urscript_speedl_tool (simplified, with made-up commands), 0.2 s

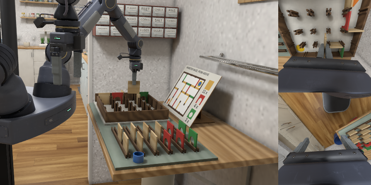R -192 140 774, 0 100 0, 22 0 98, 110. L -17 307 1575, 0 100 -1, -15 1 99, 5. Base. Camera 1265, 1 22 97, 100 -4 0

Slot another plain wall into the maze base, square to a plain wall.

right: speedl(in_tool([0.000, 0.000, 0.000, 0.00, 0.00, 0.00]), a=5)
right: rq_move(0)
left: speedl(in_tool([-0.021, 0.074, 0.028, -0.03, -0.01, -0.47]), a=5)
left: rq_move(255)
set_base([0.000, 0.000, 0.00])
